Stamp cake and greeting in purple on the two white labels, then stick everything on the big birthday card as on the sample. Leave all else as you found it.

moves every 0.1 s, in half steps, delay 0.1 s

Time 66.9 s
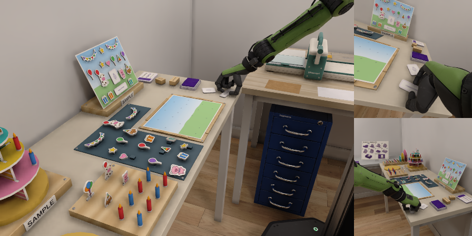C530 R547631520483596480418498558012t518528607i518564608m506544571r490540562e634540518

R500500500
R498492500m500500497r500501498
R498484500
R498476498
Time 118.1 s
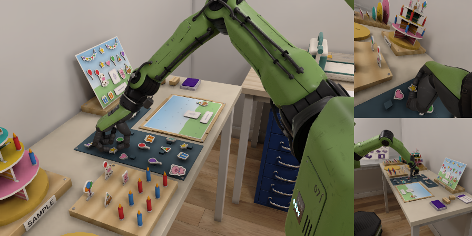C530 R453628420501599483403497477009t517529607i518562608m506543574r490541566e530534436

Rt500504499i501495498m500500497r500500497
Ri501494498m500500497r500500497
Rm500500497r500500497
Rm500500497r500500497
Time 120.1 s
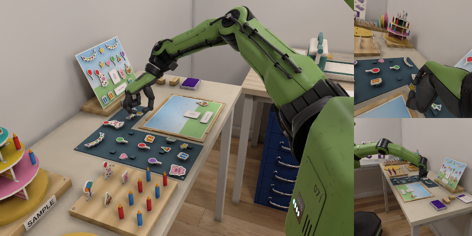C530 R469620463502597475406493467009t518530607i518562608m506544565r490542558e541548444

R568508580508500499500
R563510567508502499500
R553510552506502501500
R535506532506500501500
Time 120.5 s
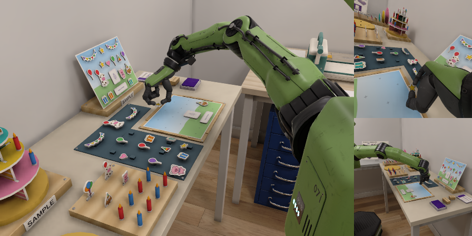C530 R483621480501598480406494467009t518530607i518562608m506544565r490542558e545554446

R515504514
R502500502
hold
hold
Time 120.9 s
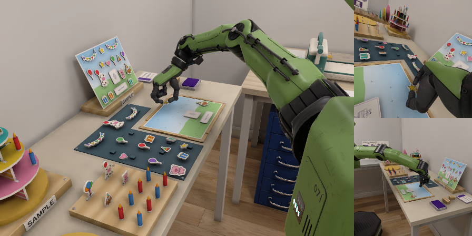C530 R488622484501598483406495467009t518530607i518562608m506544565r490542558e546556447

hold
R498512498502502500500
R498522498504502500500
R500524500
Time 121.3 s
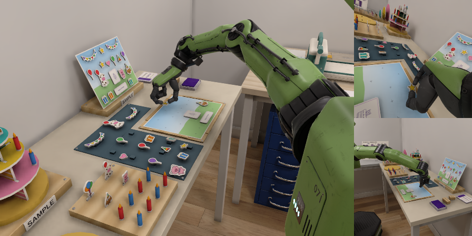C530 R487624484501599483406495467009t518530607i518562608m506544565r490542558e546556447

R500520500504502500500
R500516500
R500510500
R500506500
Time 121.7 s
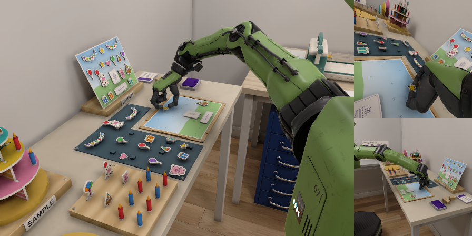C530 R487628484501599485405496468009t518530607i518562608m506544565r490542558e547557447

R500504500
R500502500500500500500
R500502500t499503497
hold
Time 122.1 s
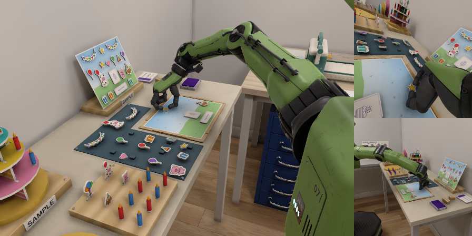C530 R488629484500599486405496468009t518530607i518562608m506544565r490542558e547557447

R500502500500500500500
hold
hold
hold
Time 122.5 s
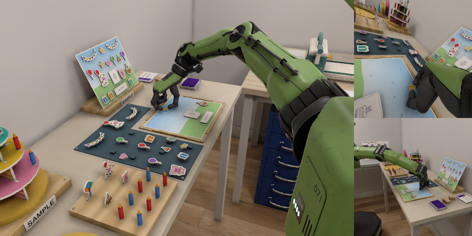C530 R488629484500599486405496469008t517530607i518562609m506544565r490542558e547557447

R500502500t499501499i500497499
R500504500t501500500i500499500
Rt500498500i500502500
R500500500t500497500i500503500
R500492500t500496500i500504500
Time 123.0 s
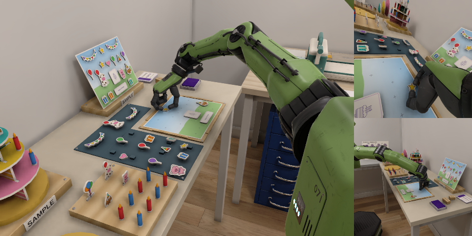C530 R488629484500599486405496469009t518530607i518562609m506544565r490542558e547557447

R498486500498500500500t500499500m500499504r500499503
R494486495498500502500i500502499m500500506r500499505
R489490493m500500506r500499506
R479494488499500506500m500500505r500499505
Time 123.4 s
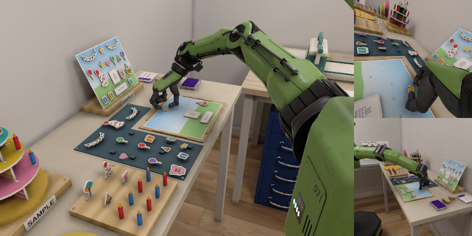C530 R487627484500599485405495468013t518527607i518566608m506544568r490541560e547557447

R472498483499502508500i500499500
R481504486m500500502
R492508495502502502500r500500501
R498508500m500500501
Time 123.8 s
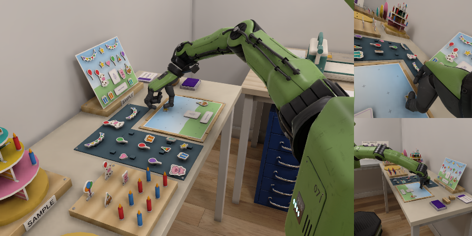C530 R483627481496599484405491469013t518527607i518566608m506544573r490540565e548556447

R500504500
R500502500
hold
R500504500
R500504500500500500500
R500506500t499500500
hold
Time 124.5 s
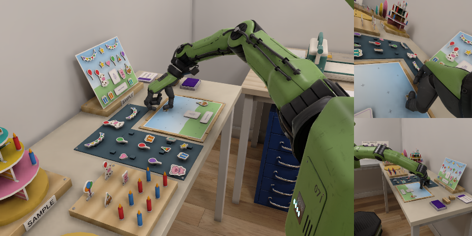C530 R482628481496599486405491470012t518528606i518566608m506544574r490540566e548556447

R500506500500500500500t499500501
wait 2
R500494500t499499502
R498484502498498500500
R498476500496496500500
R494472495494496499500t501500500
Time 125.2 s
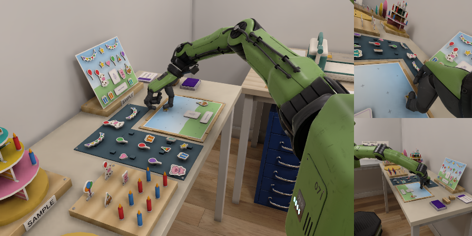C530 R482627482496599486405492470012t517528607i518566608m506544574r490540566e548555447

R478470479496494502500t501500499
R458472459498492502500
R444480439498490500500
R440486425500488500500
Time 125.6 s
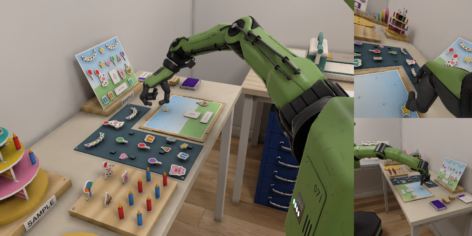C530 R478621477496598483407490466013t518527607i518566608m506544574r490540566e545553446

R439492417502488500500
R443496415504488500500
R447500412506488501500
R454502408506490501500
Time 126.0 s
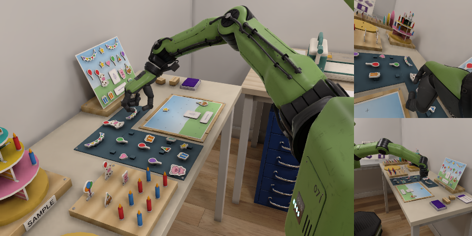C530 R465619461498599484410491458012t518528606i518566608m506544574r490540566e539546443

R462504407506490501500
R470506412506492501500
R478506425506494503500
R486506444506496503500
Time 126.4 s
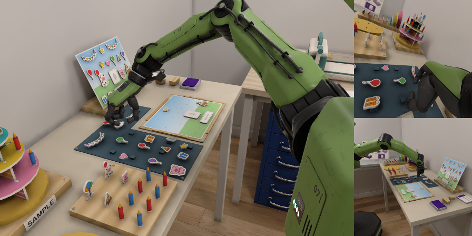C530 R456621442500599488413494451012t518528606i518566608m506544574r490540566e534539439

R493504471
R499500490
hold
R502500500
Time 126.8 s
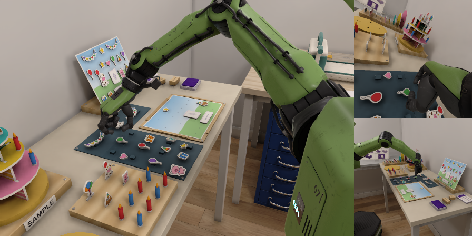C530 R454621435499600491414494449012t518528606i518566608m506544574r490540566e533536438

hold
hold
R504512496502500498500t499496500i499504500
R507524493
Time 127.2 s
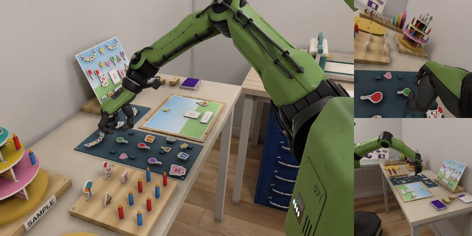C530 R454622435499600491414494449013t518527606i518566608m506544574r490540566e533536438

R507528493504502498500
R502522496504502500500
R500514500504502500500
R500510500
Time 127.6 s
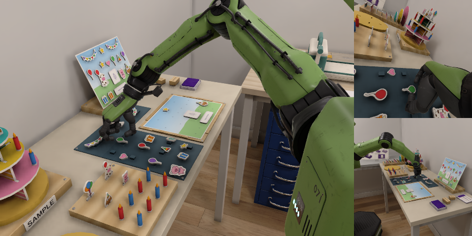C530 R455627434499600494414496450018t517524606i517570608m506544574r490540566e532537438

R500506500502502500500
R500504500
hold
hold
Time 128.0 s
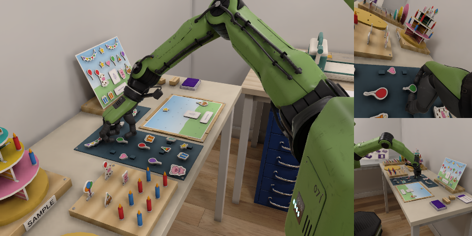C530 R455628434499600495413497450018t517524606i517570608m506544574r490540566e532538438

hold
Rt501505500i501495500
hold
Ri501495500
Rt500502500i500495500
Ri500495500
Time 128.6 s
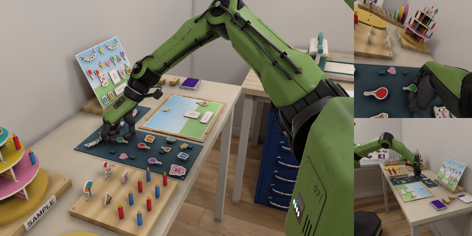C530 R456628434499600495413497450012t518528606i518565608m506544574r490540566e532538438

Rt500502500i500495500
Rt500501500i500499500
Rt500501499i500498498m500500499r500500499
Rt500503498i501496497m500500497r500500497
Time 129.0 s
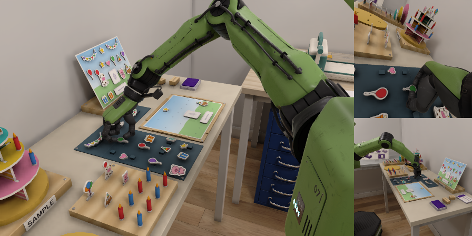C530 R455628434499600495413497450009t517529607i518561609m506544574r490540566e532538438

Ri501496498
Rt500504498i501495498m500500497r500500497
Rm500500497r500500497
Rm500500497
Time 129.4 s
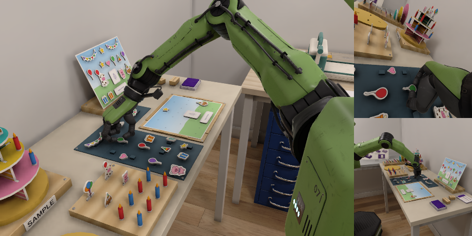C530 R455628434499600495413497450008t518530606i518562608m506544571r490541563e532538438

Rm500500497r500500497
hold
R500496498m500500497r500501498
R500488500496498500500
